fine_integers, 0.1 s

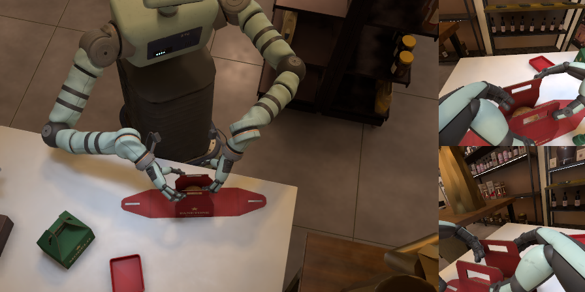R 590 -153 154, 30 79 -54, 94 -35 0, 59, tips 13 4 104, 18 75 106, 4 75 105. L 594 -82 160, -39 -50 -77, -92 29 28, 59, tips 12 -2 104, 17 -75 105, 3 -73 105. Base. Camera 1199 -360 1581, -42 22 -88, 40 92 4
58961,-15296,15396,-19440,-13413,-10588,5898,1261,388,10437,1779,7547,10557,410,7546,10471,59434,-8166,16015,15470,-19166,2019,5928,1230,-206,10423,1713,-7488,10495,309,-7299,10546,0,0,0

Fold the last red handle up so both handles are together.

58928,-15264,15396,-19439,-13414,-10582,5745,1276,391,10422,1778,7508,10579,328,7347,10548,59460,-8160,16025,15464,-19159,2019,5948,1233,-441,10424,1943,-7868,10419,316,-7352,10546,3,-5,2
